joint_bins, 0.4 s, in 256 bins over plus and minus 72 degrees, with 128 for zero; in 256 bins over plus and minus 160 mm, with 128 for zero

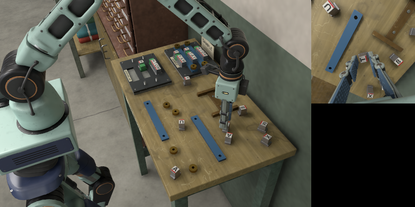R joints 6 45 -11 90 11 46 23, 562 -129 912, -1 1 -100, 70 71 0, 30. Torso joints 409. Base. Camera 182 -706 1622, 19 71 -68, 94 -34 -9

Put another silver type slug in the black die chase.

128 130 128 128 128 126 127 55 128 128 128 128
